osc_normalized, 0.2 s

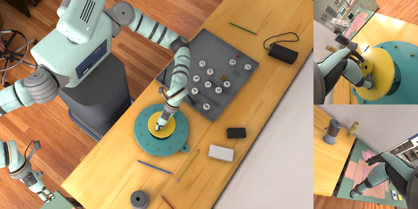R 361 -482 262, 1 0 -100, 94 -34 1, 81, tips 13 -10 103, 18 89 104, 3 90 105. L 518 -1 94, 0 0 -100, -14 99 0, 22, tips 13 -16 91, 15 -62 92, 5 -38 52. Base. Camera 718 -310 1198, -23 31 -92, 79 61 1

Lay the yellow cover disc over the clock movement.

[0.000, 0.000, 0.000, 0.000, 0.000, 0.000, -1.00, 0.000, 0.000, 0.000, 0.000, 0.000, 0.000, 0.000, 0.000, 0.000, -0.002, -0.002, -0.018, -0.002, 0.007, 0.000, 0.85, 0.000, 0.000, 0.000, 0.000, 0.000, 0.000, 0.000, 0.000, 0.000, 0.000, 0.000, 0.000]
